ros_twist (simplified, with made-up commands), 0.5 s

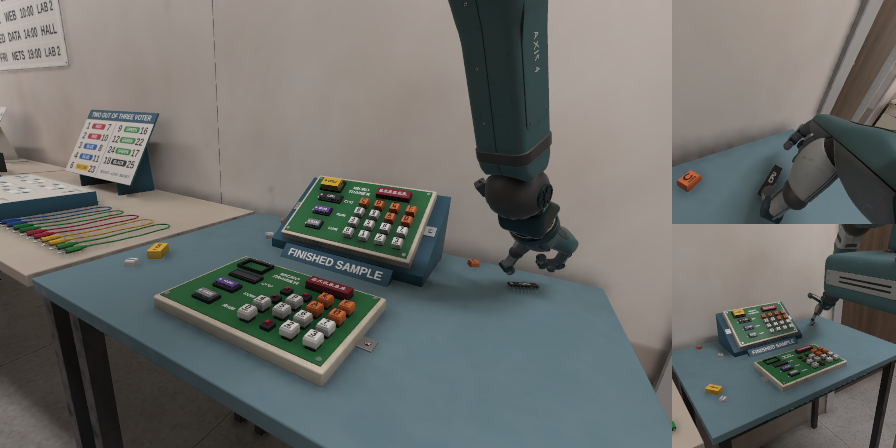R 723 -267 41, 44 20 -87, 58 -80 11, 41, tips 15 9 118, 15 87 123, 6 43 74. Base. Camera 63 -249 272, 82 50 -29, 53 -85 5

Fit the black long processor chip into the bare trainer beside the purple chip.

twist: {linear: {x: 0.005, y: -0.001, z: 0.000}, angular: {x: -1.02, y: 0.68, z: 1.17}}
gripper: {position: 0.017}
thumb: {thumb_x: 0.003, thumb_y: 0.022, thumb_z: -0.008}
index: {index_x: 0.003, index_y: -0.031, index_z: -0.019}
middle: {middle_x: 0.000, middle_y: 0.000, middle_z: 0.000}
cmd_vel: {linear: {x: 0.000, y: 0.000}, angular: {z: 0.000}}
